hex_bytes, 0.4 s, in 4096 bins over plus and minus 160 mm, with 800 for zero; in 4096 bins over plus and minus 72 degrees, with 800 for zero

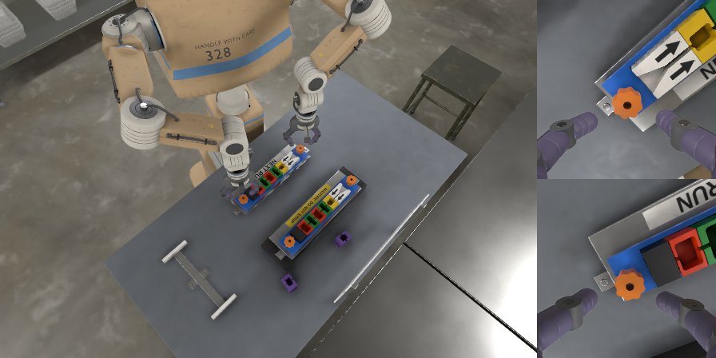R -82 979 480, 1 100 0, 96 -1 28, 47, tips 0 -32 146, 0 32 146. L 115 978 677, 0 100 1, -99 0 -10, 47, tips 0 32 146, 0 -31 146. Base. Camera 1062, 0 88 48, 100 0 0

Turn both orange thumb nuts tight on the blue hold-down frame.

7FD5635E880B806687A288008008008007F18045AA6E660B7F7809656A13800800800800800800800800800
